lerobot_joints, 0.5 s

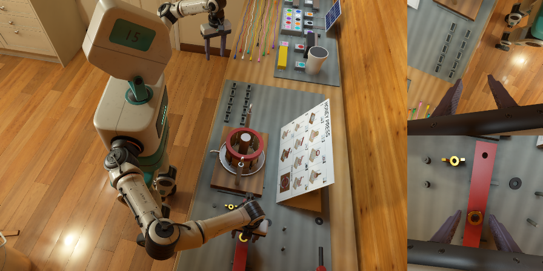R joints 109 54 -125 90 -79 71 -52, 492 -355 62, 0 0 -100, 99 -13 0, 68. L joints 164 77 -131 110 -65 115 -32, 321 410 319, 0 0 -100, -90 -43 0, 62. Torso joints 399. Base. Camera 365 -685 1178, -5 58 -81, 100 9 0
{"right_j1.pos": 108.6, "right_j2.pos": 54.4, "right_j3.pos": -124.5, "right_j4.pos": 90.5, "right_j5.pos": -79.0, "right_j6.pos": 71.0, "right_j7.pos": -51.6, "right_grip.pos": 53, "left_j1.pos": 164.5, "left_j2.pos": 77.0, "left_j3.pos": -131.0, "left_j4.pos": 109.7, "left_j5.pos": -64.9, "left_j6.pos": 115.2, "left_j7.pos": -31.8, "left_grip.pos": 49, "t1.pos": 399.1, "forward.pos": 0.0, "left.pos": 0.0, "turn_left.pos": 0.0}

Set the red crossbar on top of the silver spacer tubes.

{"right_j1.pos": 104.0, "right_j2.pos": 54.6, "right_j3.pos": -122.1, "right_j4.pos": 89.7, "right_j5.pos": -81.4, "right_j6.pos": 69.5, "right_j7.pos": -51.1, "right_grip.pos": 53, "left_j1.pos": 164.5, "left_j2.pos": 76.9, "left_j3.pos": -130.9, "left_j4.pos": 109.6, "left_j5.pos": -64.8, "left_j6.pos": 115.3, "left_j7.pos": -31.8, "left_grip.pos": 49, "t1.pos": 398.3, "forward.pos": 0.0, "left.pos": 0.0, "turn_left.pos": 0.0}
